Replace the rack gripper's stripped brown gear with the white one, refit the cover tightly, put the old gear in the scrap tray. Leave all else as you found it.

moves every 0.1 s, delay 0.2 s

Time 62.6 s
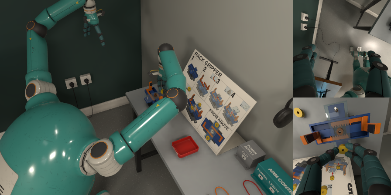C543 R520713496500600500459500591013t500484645i512516647m488513646e525662422 L429668548500600501569500428126t500575645i512426647m488426647e367645527

R500498499500445500500
R500498499501446500500e501502501
R500500500500446500500
R500500500500446500500
R500500500500446500500
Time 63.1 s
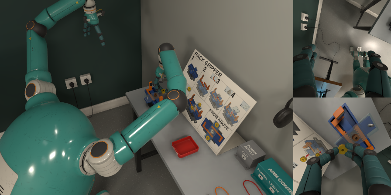C543 R520712496500600500401500513013t500484645i512515647m488513646e526665422 L429668548500600501569500428126t500575645i512426647m488426647e367645527

R500500500500446500500e500502500
R500500500500446500500
R500500500500446500500
R500500500501449500500
R500500500501468500500e501500498
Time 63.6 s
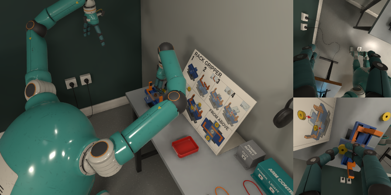C543 R520712497500600500437500423013t500484645i512515647m488513646e526667423 L429668548500600501569500428126t500575645i512426647m488426647e367645527

hold
hold
hold
R501495500
R501488499
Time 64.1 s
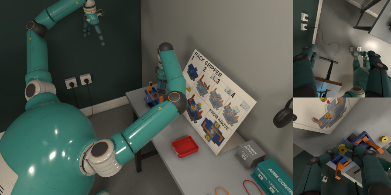C543 R520712497500600500470500405013t500484645i512515647m488513646e526667423 L429668548500600501569500428126t500575645i512426647m488426647e367645527

R500479499500504500500
R499473496500510500500 L501501499
R496473480499516500500 L507503494500497500500
R494478462499519500500 L516506488499493500500e510501503
R494488449500521500500e523489454 L528510480499488500500e518503505
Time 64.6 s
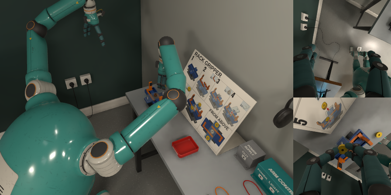C543 R519702495500600500460500408013t500484645i512515647m488513646e525664423 L430668548500600501570500428126t500575645i512426647m488426647e367645527

R493496444500522500500e522492449 L537514474500484500500e524500504
R492500443499522501500e519496449 L541516471500482500500e527496501
R491500444499522501500e514497450 L542516470500481500500e529493498
R491503444499522501500m500489496e511498450 L541517470500481500500e531493496
R492508447499521501500e508500452 L541516470500481500500e532494495
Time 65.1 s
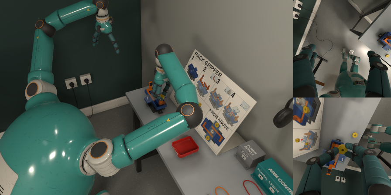C543 R516698467500600501428501431013t500484645i512515647m488513646e536659399 L448675535500600500586500449126t500575645i512426647m488426647e377645528

R494526463499518501500e506507464 L542516470499481500500e534493493
R497545480499514501500 L543517470499481499500e536494491
R499554492499507500500 L542517471500481499500
R499553498 L542517471500481500500e539504491
R499542500 L542516471500481500500
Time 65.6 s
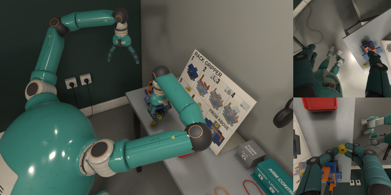C543 R513712447500600500409500458013t500484645i512515647m488513646e540661378 L471684519500600500599500483126t500575645i512426647m488426647e396641525

R500531500500500501500 L542517470500481500500
R500518499 L541516470500482499500
R500510500 L541516471500482499500
R500504500 L540516472500482500500
L538516473500483500500
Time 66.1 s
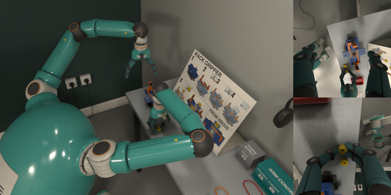C543 R513730447500600500409500458013t500484645i512515647m488513646e543670378 L494693503500600500598500518126t500575645i512426647m488426647e418643517

R500500500 L530512479500487499500
L520507486501491499500
L509503493
L502501498500499499500
hold
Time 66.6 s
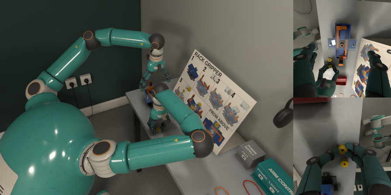C543 R513730447500600500409500458013t500484645i512515647m488513646e543670378 L509699491499600500591500542126t500575645i512426647m488426647e436647505

hold
Rt500511496i500490496m500492497 L500507499
Rt500504499i500496499m500497499 L499516498
Rt500499500i500501500m500501500 L499527499500500501500e502506503
Rt500498500i500502500m500502500 L499532499
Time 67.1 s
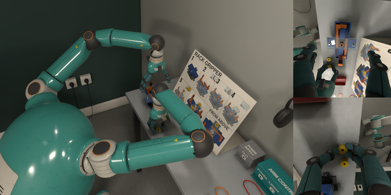C543 R513730447500600500409500458013t500483645i512515647m488513646e543670378 L510701491500600500591500542126t500575645i512426647m488426647e436647505

Rt500497500i500503500m500503500 L499528498
Rt500496500i500504500m500504500 L500522500
Ri500504500m500504500 L500515500
Rt500499500m500505500 L500511500
hold
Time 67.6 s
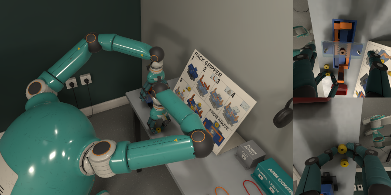C543 R513730447500600500409500458022t500479646i512519647m488517646e543670378 L509715491500600500591500542126t500575645i512426647m488426647e437651508

Rt500499500 L500502500
Rt500499500
hold
Lt500496500i500504500m500504500
Lt500488500i500512500m500512500
Lt500488500i500512500m500512500
Lt500490500i500511500m500511500
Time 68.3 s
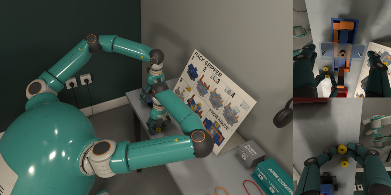C543 R513730447500600500409500458026t500477646i512521647m488521646e543670378 L509718491500600500591500542126t500574646i512427647m488427647e437653508

Lt500500501i500499500m500499500
Lt500497502i500502501m500502501
Lt500490503i500506502m500506502
Lt500488502i500509502m500510502
Lt500488501i500511501m500511501
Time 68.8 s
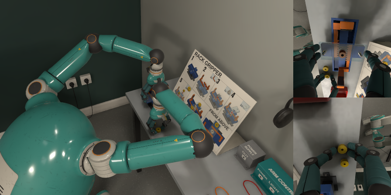C543 R513730447500600500409500458026t500477646i512521647m488521646e543670378 L509718491500600500591500542111t500565646i512437647m488437647e437653508

Lt500487501
hold
Lt500486501
hold
L500499500
L500495500
R500498500 L500490500
R500491500 L500488500
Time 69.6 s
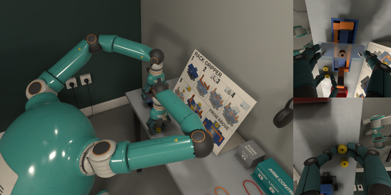C543 R513730447500600500409500458026t500477646i512521647m488521646e543670378 L509717491500600500591500542107t500563646i512439647m488439647e437653508

R500481500 L500487500
R500468500e496485499 L500482500
R500457501e495481500 L500475501
R500450501e494480501 L496467509
R500450503e493480506 L491464520
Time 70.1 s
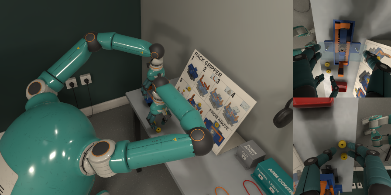C543 R513720447500600500409500458026t500477646i512521647m488521646e542667378 L509709491500600500591500542107t500563646i512439647m488439647e437650507

R499459518 L485476534
R499471535 L481491545
R498487546 L479501550
R498496552 L480501547
R497501553e485498549 L484500535
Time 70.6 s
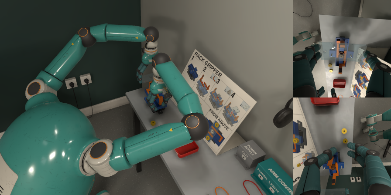C543 R512698457500600500409500458026t500477646i512521647m488521646e538658386 L502697507500600500591500542107t500563646i512439647m488439647e429646511

R497501553e481497547 L490500523
R498502551 L495500512
R498504547
R499510532
R500514516
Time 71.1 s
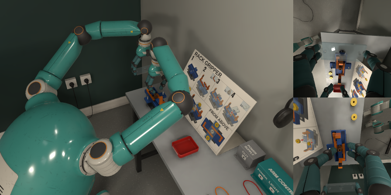C543 R511698485499600499409499458026t500477646i512521647m488521646e529657412 L496697521500600500591500542107t500563646i512439647m488439647e422648518

R501510505
hold
R500500500
hold
R500501500t500504500i500496500m500497500
R500509500t500504499i500496499m500498500
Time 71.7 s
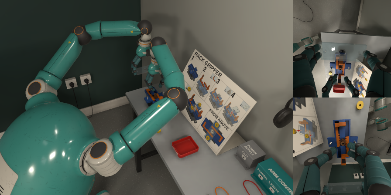C543 R510702492500600500409500458026t500477646i512521647m488521646e525660420 L496697521500600500591500542107t500563646i512439647m488439647e422648518

R500518500t500503500i500497500m500498500
R500523500t500505499i500496499m500497500
R500524500t500510497i500492498m500493498e504508499
R499520500t500502500i500498500m500499500
R499513499t500497501i500502501
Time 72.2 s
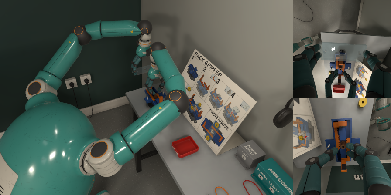C543 R510710492500600500409500458018t500482645i512517646m488518646e527663420 L496697521500600500591500542107t500563646i512439647m488439647e422648518

R500506500i500504501
R500502500
hold
hold
Rt500504500i500496500m500497500
Rt500505500i500495500m500496500
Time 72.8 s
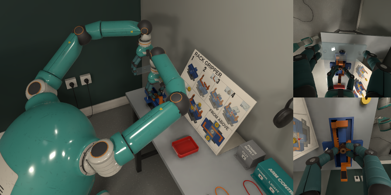C543 R510715492500600500409500458018t500482645i512517647m488517646e528665420 L496697521500600500591500542107t500563646i512439647m488439647e422648518

Ri500495500
Rt500505500i500495500m500496500
Rt500505500i500495500m500496500
Rt500499500i500495500m500496500
Rt500499500i500494500m500501500
Rt500502499i500496499m500499499
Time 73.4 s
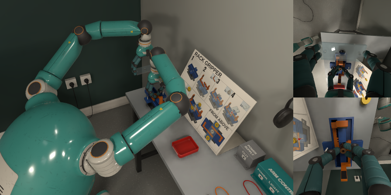C543 R510715492500600500409500458008t500487646i512511647m488513647e528665419 L496697521500600500591500542107t500563646i512439647m488439647e422648518

Rt500507498i500498499m500498499
Rt500509497i500496497m500495498
R500499500t500507498m500495499
R500495500m500494498
R500490500
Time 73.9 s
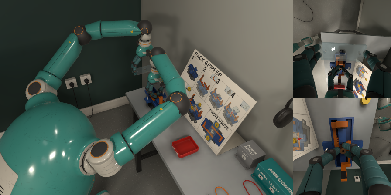C543 R510715492500600500409500458006t500488646i512508647m488513646e528665419 L496697521500600500591500542107t500563646i512439647m488439647e422648518

R500488500
R500486500t500506497
R500478500
R501469497
R508468484
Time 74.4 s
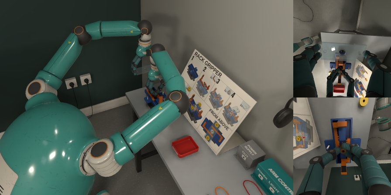C543 R510710492500600500409500458005t500488646i512507646m488513646e527663420 L496697521500600500591500542107t500563646i512439647m488439647e422648518

R515473467e512485470
R521485455e519490457
R523495450
R523500448t500507498m500493498
R523500449t500508497i500496499m500492497
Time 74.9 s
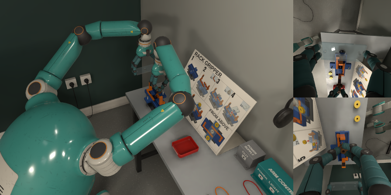C543 R516696479500600500409500458004t500488645i512507646m488513646e531657408 L496697521500600500591500542107t500563646i512439647m488439647e422648518

R523502449e511503449
R521507452t500507497m500493497
R515524465
R509543481m500492497
R504552493
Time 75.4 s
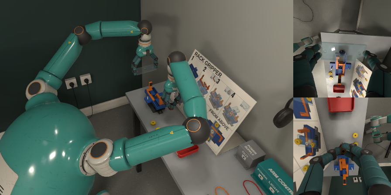C543 R528698452500600501409500458004t500489645i512508646m488512646e539659380 L496697521500600500591500542107t500563646i512439647m488439647e422648518

R501552498e504514493
R500542499e503512498
R499529500t500508497e503511499
R499518500e501505500
R500510500e500501500
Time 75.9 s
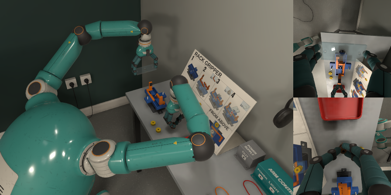C543 R531722447500600500409500458004t500489645i512507646m488512646e542668373 L496697521500600500591500542107t500563646i512439647m488439647e422648518

R500504500i500495498m500493498e500501501
Re500500501
hold
Rt500507497i500496498m500494498
Rt500506497i500497498m500495498
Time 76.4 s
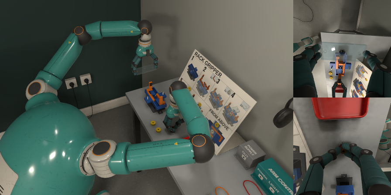C543 R531728447500600500409500458004t500489645i512507646m488513647e543670373 L496697521500600500591500542107t500563646i512439647m488439647e422648518

Rt500502499i500500499m500498499
Rt500496499i500506500m500502499
Rt500492501i500510501m500505500 Lt500486502
Rt500492500i500510501m500505500
Ri500508500m500505500
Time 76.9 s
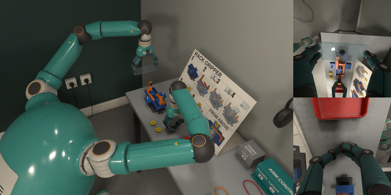C543 R531728447500600500409500458006t500488645i512509646m488514647e543670373 L496697521500600500591500542107t500563646i512439647m488439647e422648518

Ri500503500m500502500
hold
R500499500
R500490500500501499500
R501481498500503499500
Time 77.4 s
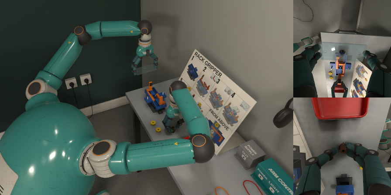C543 R531728447500600500409500458021t500480645i512519647m488519646e543670373 L496697521500600500591500542107t500563646i512439647m488439647e422648518

R507474487500508500500
R514473474500514500500
R521483460500518500500
R525494452500519500500
R527500449500519500500
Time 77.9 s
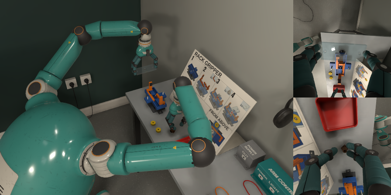C543 R535716439501600500404501472021t500480645i512519647m488519647e541666367 L496697521500600500591500542107t500563646i512439647m488439647e422648518

R527500449499518500500
R526500449499518500500
R526500449500519500500
R527500448500519500500
R527499449499518500500
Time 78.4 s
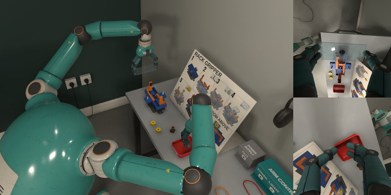C543 R550716412500600500400500508021t500480645i512519647m488519647e534667341 L496697521500600500591500542107t500563646i512439647m488439647e422648518

R526500449499518500500
R526500449499519500500
R527499450500519499500e483503480
R527500449500519499500
R526500449500518500500
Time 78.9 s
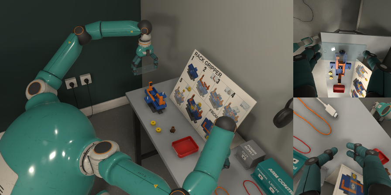C543 R564716384500600500409500542021t500480645i512519647m488519647e522667324 L496697521500600500591500542107t500563646i512439647m488439647e422648518

R526500449499518500500
R527500450499519499500
R527500450499519499500
R526500450499518500500e500503499
R524500453499517500500
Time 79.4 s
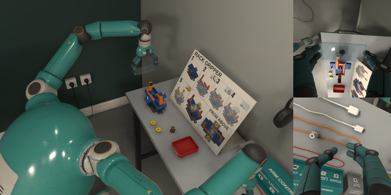C543 R579716356500600501430499571021t500480645i512519647m488519647e516667317 L496697521500600500591500542107t500563646i512439647m488439647e422648518

R519500464500513499500
R513500475499509499500
R507499488
hold
R500500500
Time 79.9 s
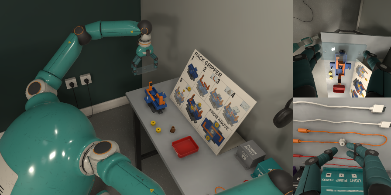C543 R590716336500600500449500586021t500480645i512519647m488519647e517668318 L496697521500600500591500542107t500563646i512439647m488439647e422648518

R500500500500501500500
R500500500
R500500501500500500500
R500501501
R500508501
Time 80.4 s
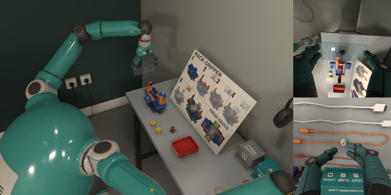C543 R590716336500600500450500587021t500480645i512519647m488519647e518668319 L496697521500600500591500542107t500563646i512439647m488439647e422648518

R500517501
R500523501
R500525502
R500520501
R500513500
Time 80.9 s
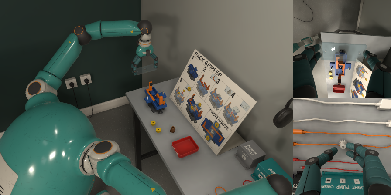C543 R590724337500600500450500586021t500480645i512519647m488519647e517668318 L496697521500600500591500542107t500563646i512439647m488439647e422648518

R500506500
hold
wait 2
Rt500504500i500495500m500495500
hold
Rt500504500i500495500m500495500
